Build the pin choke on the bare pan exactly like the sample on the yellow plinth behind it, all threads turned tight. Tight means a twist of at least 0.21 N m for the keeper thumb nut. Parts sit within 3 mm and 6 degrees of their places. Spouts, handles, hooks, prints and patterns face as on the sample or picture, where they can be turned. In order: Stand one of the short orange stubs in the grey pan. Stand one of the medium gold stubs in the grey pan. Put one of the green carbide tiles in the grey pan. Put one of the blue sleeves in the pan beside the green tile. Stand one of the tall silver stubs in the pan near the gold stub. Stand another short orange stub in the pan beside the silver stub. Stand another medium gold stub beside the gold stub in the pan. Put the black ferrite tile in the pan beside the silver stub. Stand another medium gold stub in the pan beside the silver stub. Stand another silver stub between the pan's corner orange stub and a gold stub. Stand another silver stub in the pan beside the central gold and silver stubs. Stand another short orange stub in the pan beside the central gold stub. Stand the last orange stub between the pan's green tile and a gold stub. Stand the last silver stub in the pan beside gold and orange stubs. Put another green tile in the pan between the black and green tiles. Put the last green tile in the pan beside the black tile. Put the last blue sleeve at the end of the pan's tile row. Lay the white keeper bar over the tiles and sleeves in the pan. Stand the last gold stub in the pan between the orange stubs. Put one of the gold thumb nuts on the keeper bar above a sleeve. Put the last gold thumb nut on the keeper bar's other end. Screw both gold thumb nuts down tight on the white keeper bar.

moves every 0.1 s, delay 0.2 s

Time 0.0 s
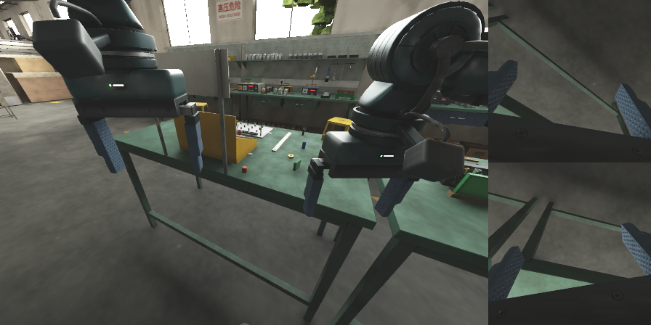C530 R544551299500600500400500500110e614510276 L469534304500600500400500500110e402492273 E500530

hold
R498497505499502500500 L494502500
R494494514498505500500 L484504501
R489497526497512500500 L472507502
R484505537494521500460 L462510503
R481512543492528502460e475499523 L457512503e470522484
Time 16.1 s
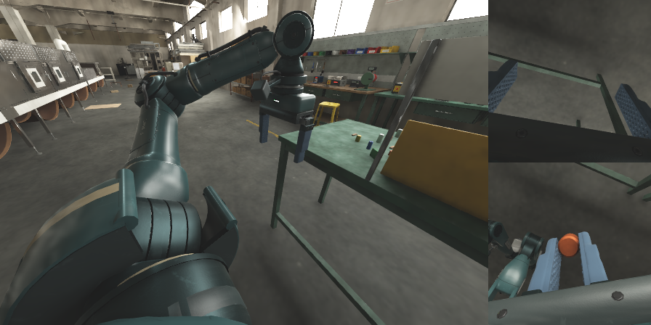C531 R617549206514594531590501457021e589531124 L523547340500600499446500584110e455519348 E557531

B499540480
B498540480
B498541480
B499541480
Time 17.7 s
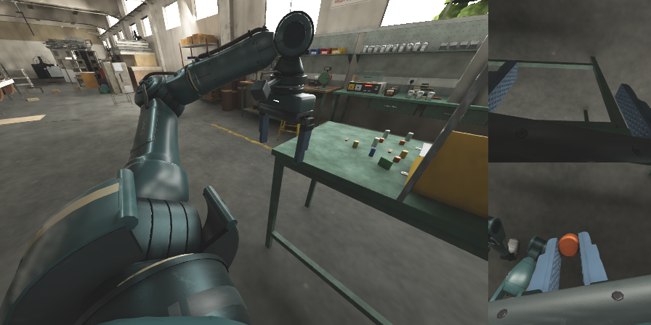C531 R617549206514594531590501457021e589531124 L523547340499600499446500584110e455519348 E557532

B499540480
B499539480
B499540480
B499539481
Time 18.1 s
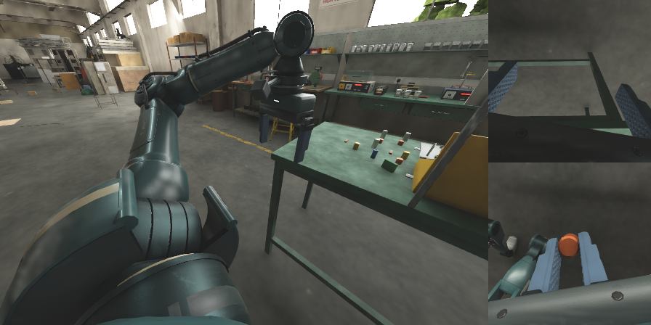C531 R617549206514594531590501457021e586531125 L523547340500600499446500584110e455519350 E557531

B498539481
B498539481
B499538482
B499537482
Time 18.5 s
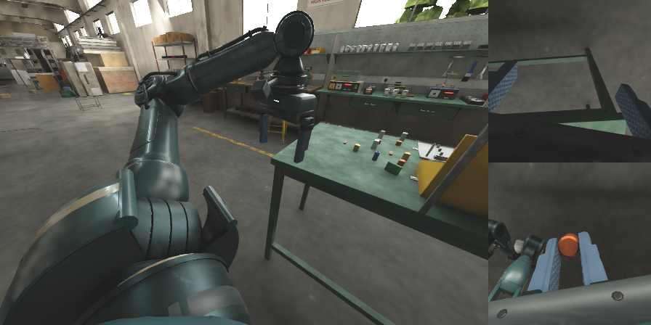C531 R617549206514594531590501457021e587531125 L523547340500600499446500584110e455519350 E557531

B499537482
B499537482
B499537482
B499536482
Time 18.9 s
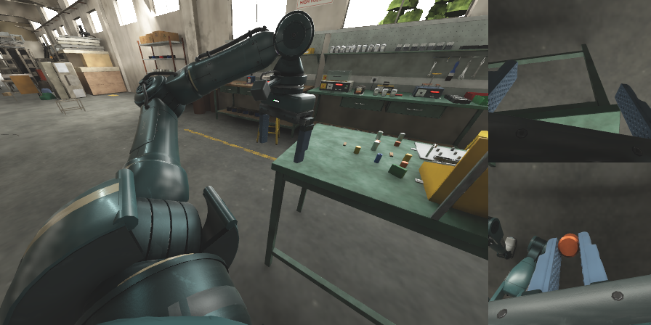C531 R617549206514594531590501457021e587531125 L523547340500600499446500584110e455519350 E557531

B499535483
B499534483
B499534483
B499533484
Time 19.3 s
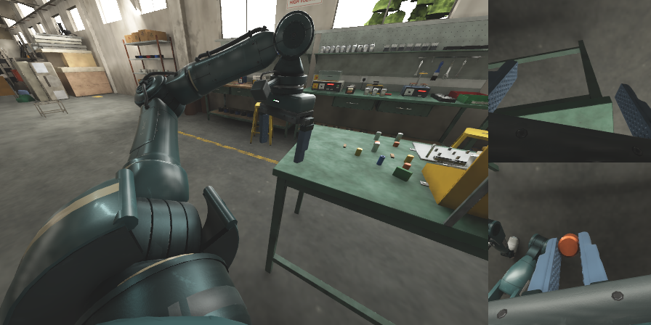C531 R617549206514594531590501457021e588531124 L523547340500600499446500584110e455519348 E557532

B498533484
B499532485
B499531485
B499530485
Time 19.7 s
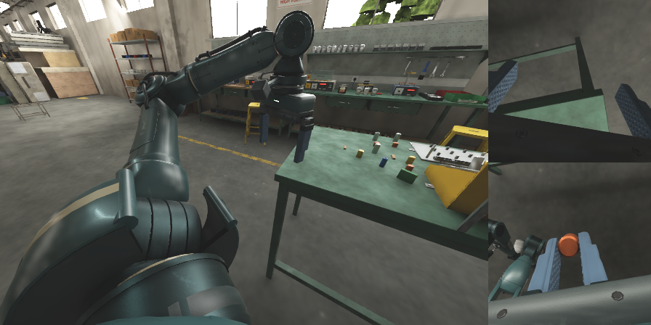C531 R617549206514594531590501457021e587531125 L523547340500600499446500584110e455519350 E557531

B499530485
B499529486
B499528486
B499527486
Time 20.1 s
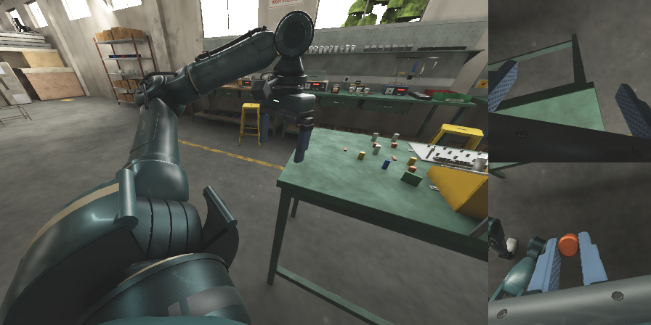C531 R617549206514594531590501457021e587531125 L523547340500600499446500584110e455519350 E557531

B499527487
B499526488
B499525488
B499523488
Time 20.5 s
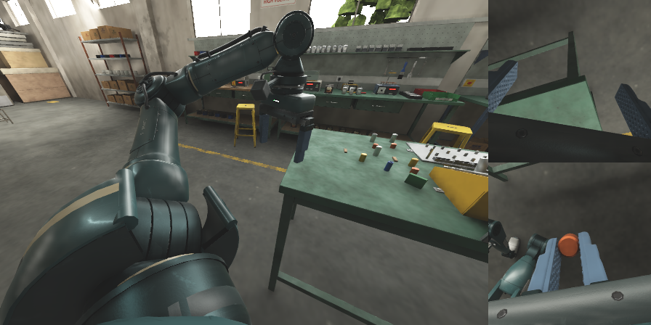C531 R617549206514594531590501457021e588531124 L523547340500600499446500584110e455519349 E557532

B499523488
B499522489
B499522490
B499520491
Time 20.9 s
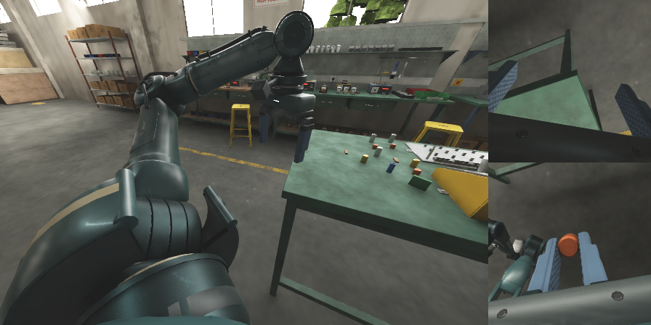C531 R617549206514594531590501457021e587531125 L523547340500600499446500584110e455519350 E557531

B499519491
B500518491
B500518491
B499517492
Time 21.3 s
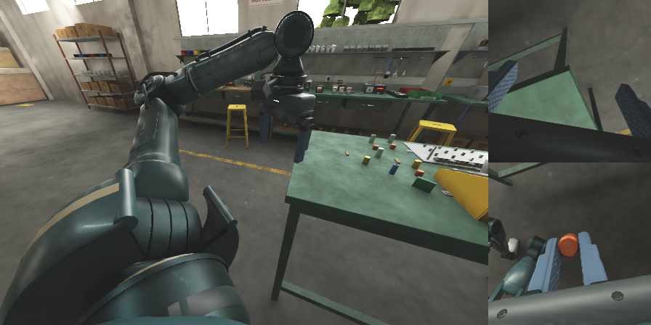C531 R617549206514594531590501457021e587531125 L523547340500600499446500584110e455519350 E557531

B499515492
B499514493
B500513494
B500512494
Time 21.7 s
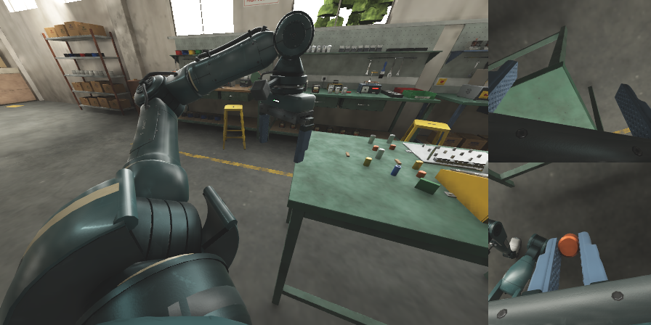C531 R617549206514594531590501457021e587531125 L523547340500600499446500584110e455519350 E557531

B500511494
B499510495
B499509496
B499508496
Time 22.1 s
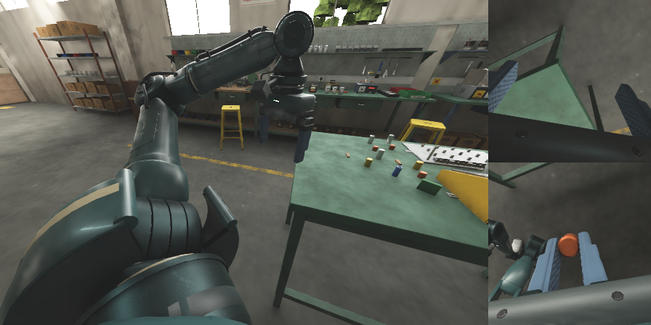C531 R617549206514594531590501457021e587531125 L523547340500600499446500584110e455519350 E557531

B500507496
B500506497
B500505498
B500504498
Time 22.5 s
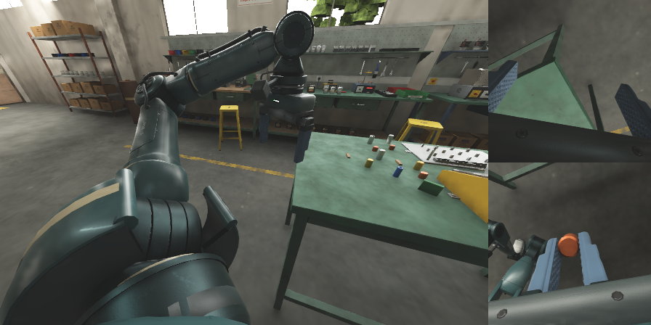C531 R617549206514594531590501457021e587531125 L523547340500600499446500584110e455519350 E557531

hold
B500501500
hold
B500501499
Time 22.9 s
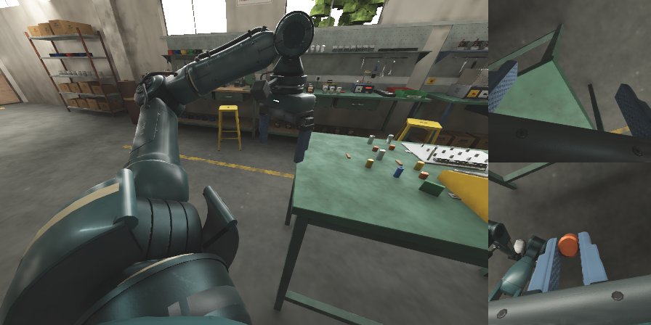C531 R617549206514594531590501457021e587531125 L523547340500600499446500584110e455519350 E557531

B500502499
B500503499
B500504498
B499505497
B499506497
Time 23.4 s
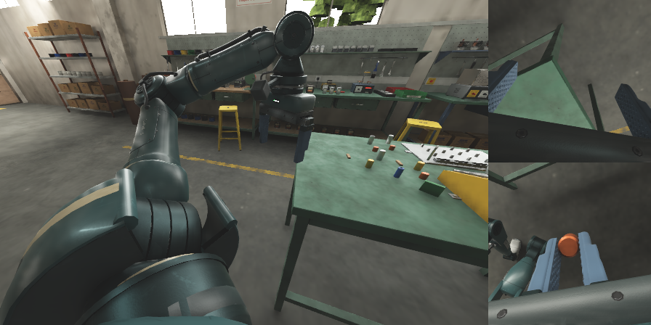C531 R617549206514594531590501457021e586531125 L523547340500600499446500584110e455519350 E557531

B500507497
B500508496
B500510495
B500511495
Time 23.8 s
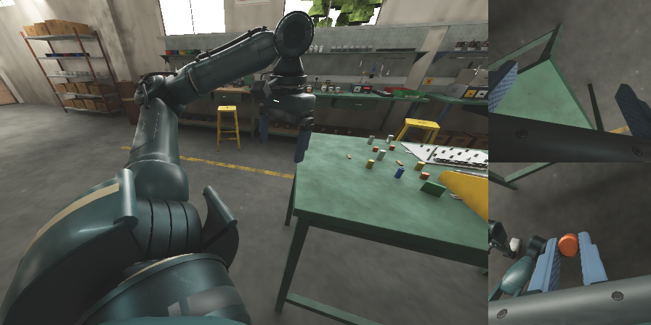C531 R617549206514594531590501457021e586531125 L523547340500600499446500584110e455519351 E557531

B499511495
B499512494
B499513493
B500514493
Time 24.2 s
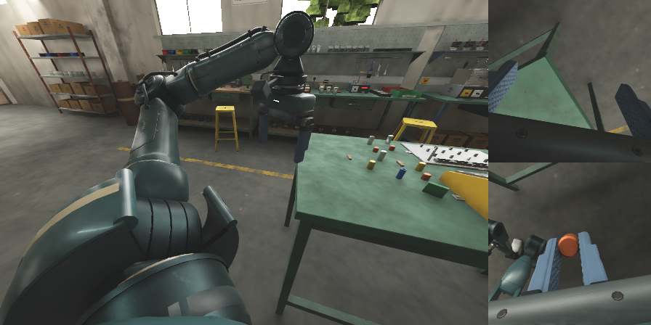C531 R617549206514594531590501457021e586531125 L523547340500600499446500584110e454519351 E557532

B500515493
B499516492
B499517491
B499518491
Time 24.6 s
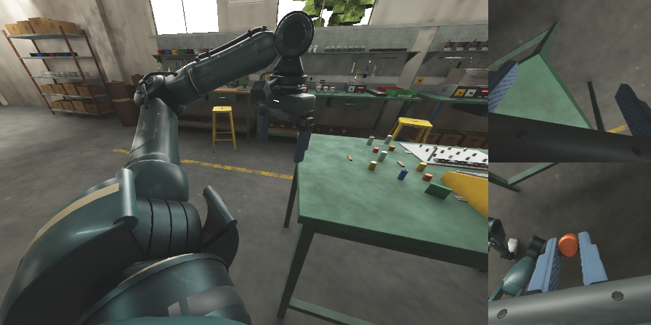C531 R617549206514594531590501457021e586531125 L523547340500600499446500584110e454519351 E557531

B500519491
B500520490
B499522490
B499522489
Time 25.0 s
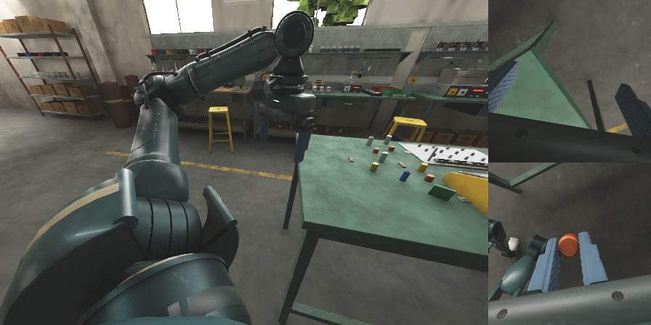C531 R617549206514594531590501457021e586531126 L523547340500600499446500584110e455519351 E557531

B499523489
B499524488
B499524488
B499525487
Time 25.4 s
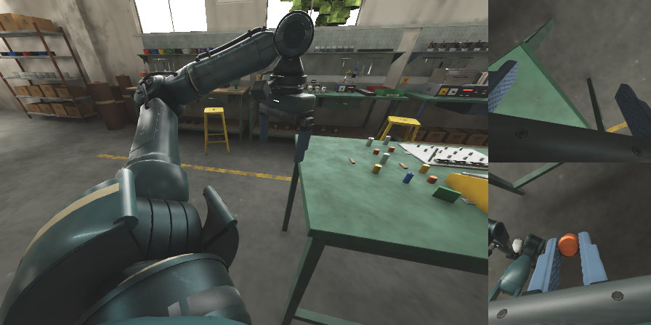C531 R617550206514594531590501457021e585531126 L523547340499600499446500584110e454519351 E557531

B499527487
B499528487
B499528487
B499528486
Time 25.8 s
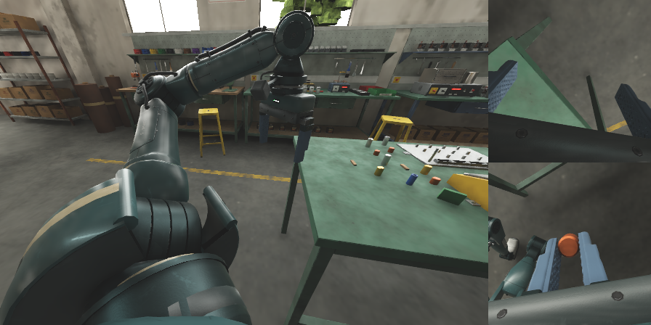C531 R617549206514594531590501457021e587531125 L523547340500600499446500584110e455519350 E557531

B499529485
B499530485
B499531485
B499531485
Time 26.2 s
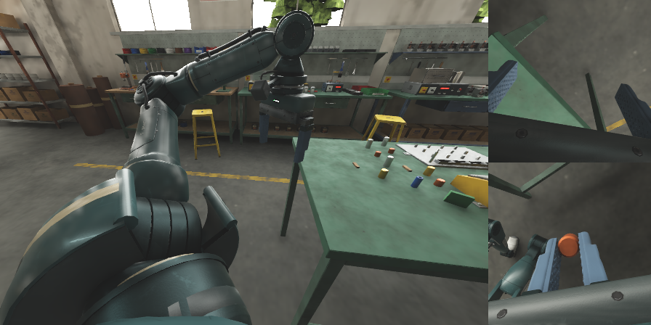C531 R617549206514594531590501457021e585531126 L523547340500600499446500584110e454519352 E557531

B499532484
B499533483
B499534483
B499535483
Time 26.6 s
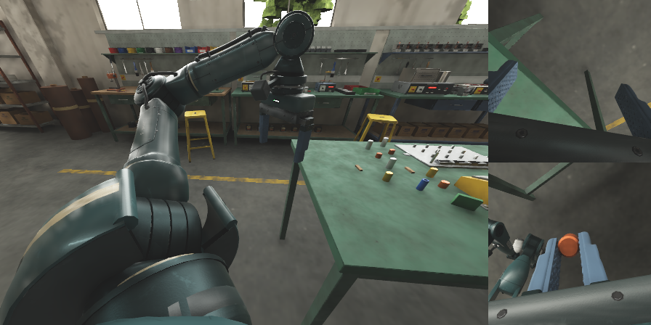C531 R617549206514594531590501457021e585531126 L523547340500600499446500584110e454519352 E557531

B499535483
B499535483
B499536483
B499536482
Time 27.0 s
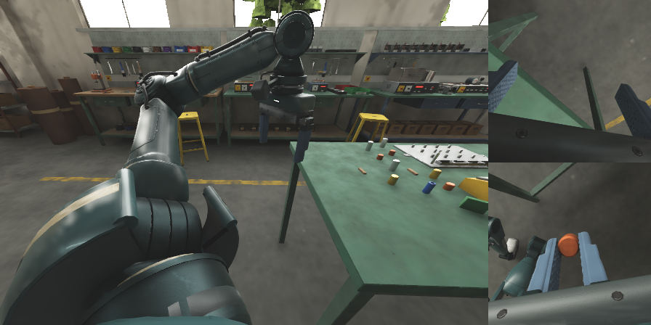C531 R617549206514594531590501457021e585531126 L523547340500600499446500584110e454519352 E557531

B499537482
B499537482
B499538481
B499538481
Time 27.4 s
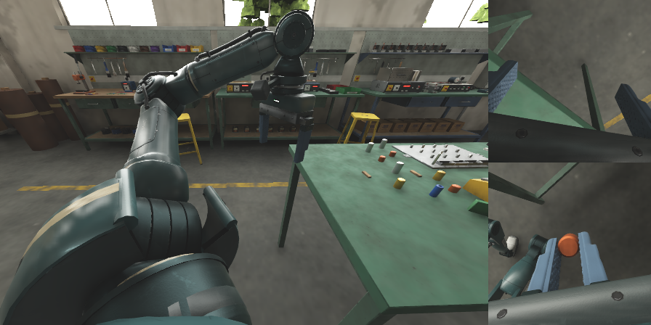C531 R617549206514594531590501457021e585531126 L523547340500600499446500584110e454519352 E557531

B499539481
B499539481
B499539481
B499539481
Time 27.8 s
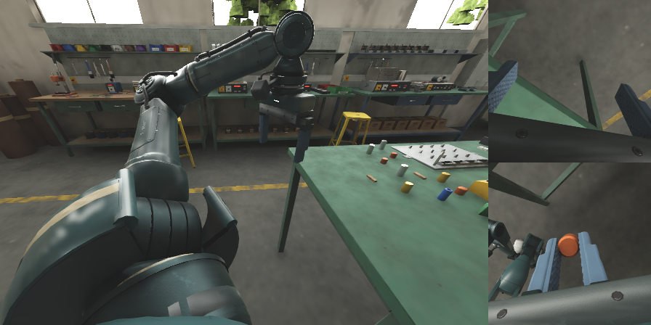C531 R617549206514594531590501457021e585531126 L523547340500600499446500584110e454519352 E557531

B499539480
B499539480
B499541480
B499541480
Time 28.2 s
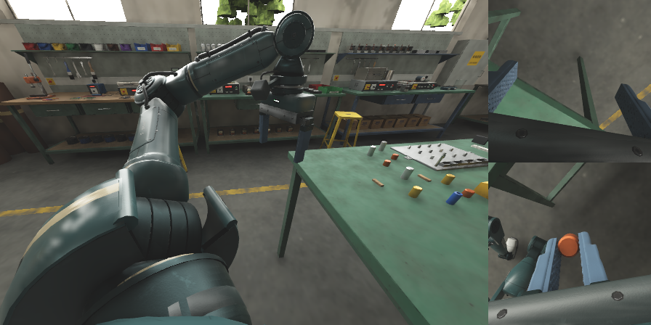C531 R617549206514594531590501457021e585531126 L523547340500600499446500584110e454519352 E557531

B499541480
B499541480
B499540480
B499540480
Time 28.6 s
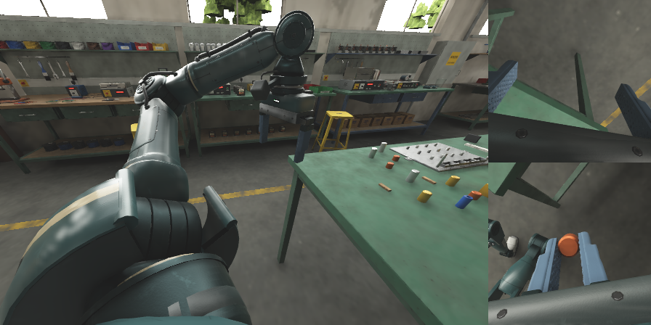C531 R617549206514594531590501457021e584531126 L523547340500600499446500584110e454519352 E557531

B499541480
B499542480
B499542480
B499541480
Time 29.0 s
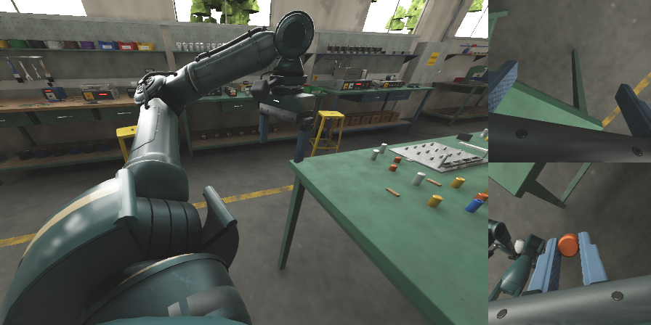C531 R617549206514594531590501457021e584531126 L523547340500600499446500584110e454519352 E557531

B498541480
B498541480
B499541480
B499540480
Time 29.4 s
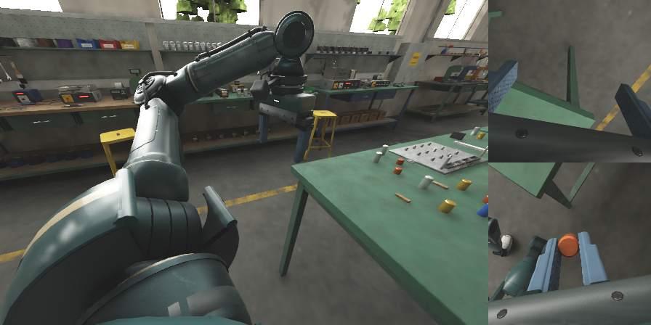C531 R617549206514594531590501457021e587531125 L523547340500600499446500584110e455519350 E557531

B499540480
B499540480
B499540480
B499540480
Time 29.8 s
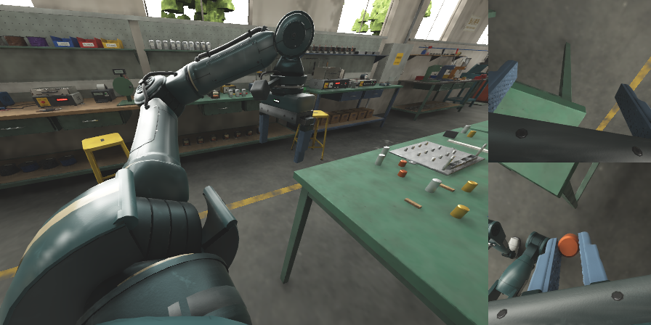C531 R617549206514594531590501457021e587531125 L523547340500600499446500584110e455519350 E557531

B499539481
B499539481
B499539481
B499539481
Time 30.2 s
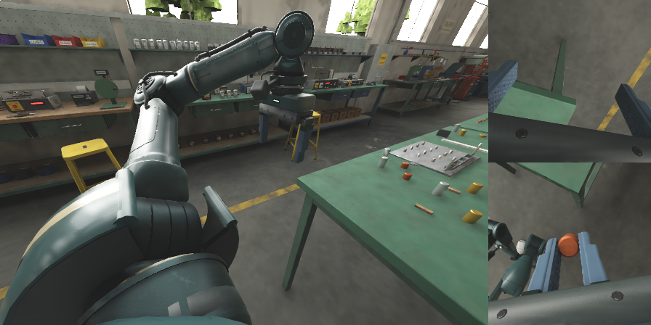C531 R617549206514594531590501457021e585531126 L523547340500600499446500584110e454519352 E557531

B499538481
B499537481
B499538482
B499538482
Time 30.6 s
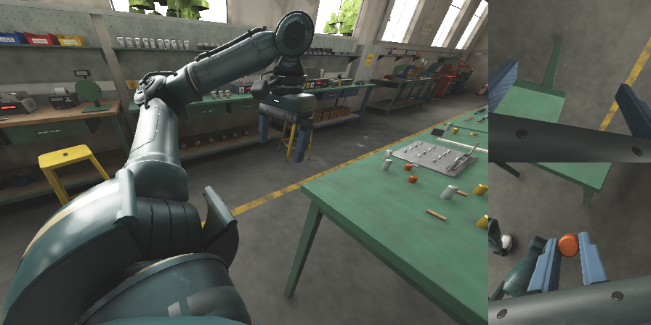C531 R617549206514594531590501457021e585531126 L523547340500600499446500584110e454519352 E557532

B499537482
B499535482
B499535483
B499535483
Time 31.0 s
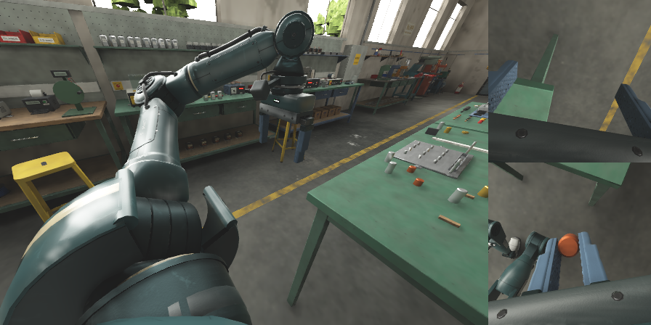C531 R617549206514594531590501457021e585531126 L523547340500600499446500584110e454519352 E557532

B499534483
B499534483
B499533484
B499532484
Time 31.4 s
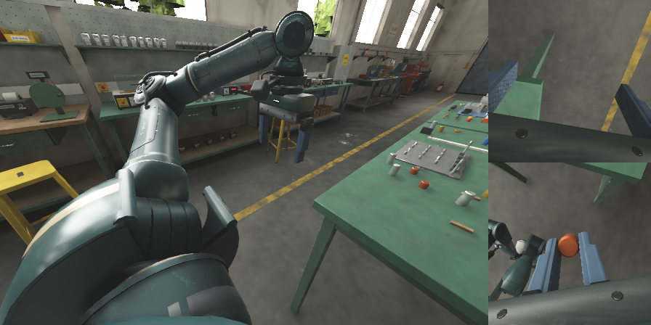C531 R617549206514594531590501457021e585531126 L523547340500600499446500584110e454519352 E557532

B499532484
B499531485
B499530485
B499529486
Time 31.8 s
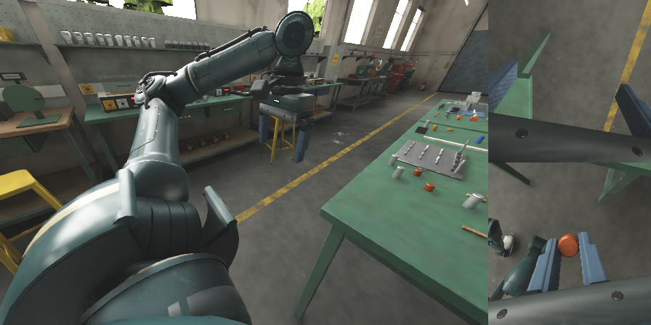C531 R617549206514594531590501457021e585531126 L523547340500600499446500584110e454519352 E557531

B499529486
B499528486
B499527487
B499526487
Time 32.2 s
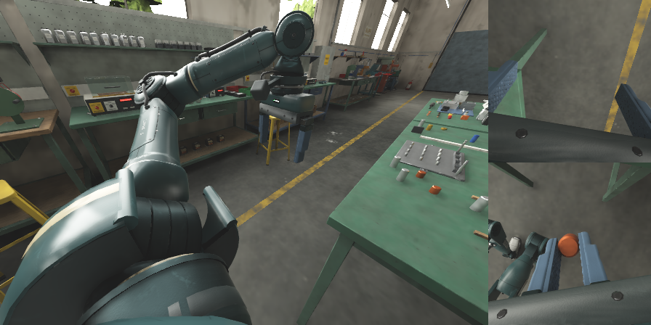C531 R617549206514594531590501457021e585531126 L523547340500600499446500584110e454519352 E557531

B499526487
B499525488
B499524488
B499523488
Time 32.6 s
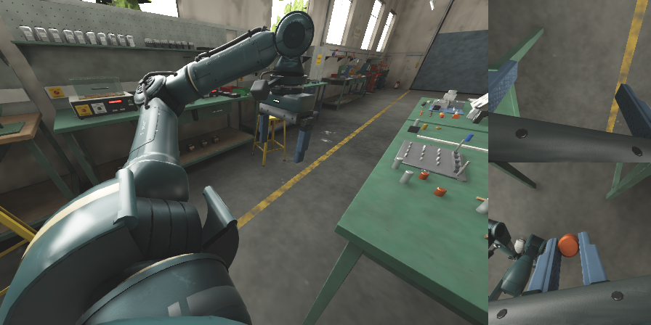C531 R617549206514594531590501457021e585531126 L523547340500600499446500584110e454519351 E557531

B499522489
B500521490
B500520490
B499519491
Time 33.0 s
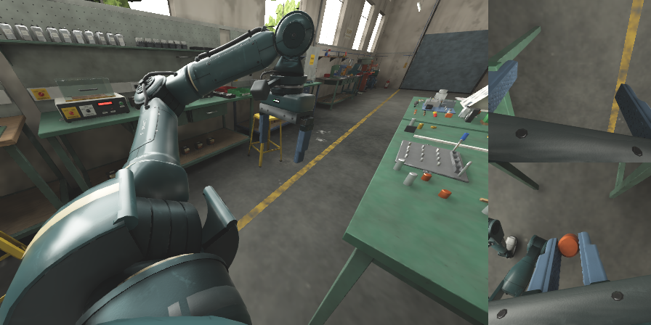C531 R617549206514594531590501457021e586531126 L523547340500600499446500584110e455519351 E557531

B499519491
B499518491
B499517492
B499515493
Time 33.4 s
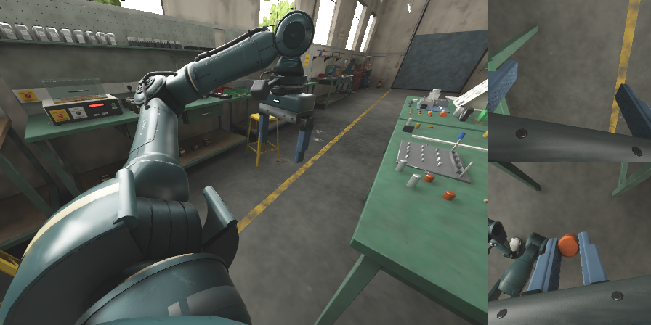C531 R617549206514594531590501457021e586531125 L523547340500600499446500584110e455519351 E557531

B500514493
B500513493
B500513494
B499512494
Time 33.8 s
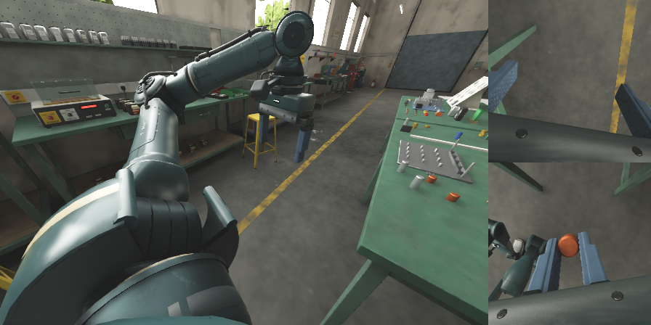C531 R617549206514594531590501457021e586531125 L523547340500600499446500584110e455519351 E557531

B499510495
B500509495
B500508496
B500508497
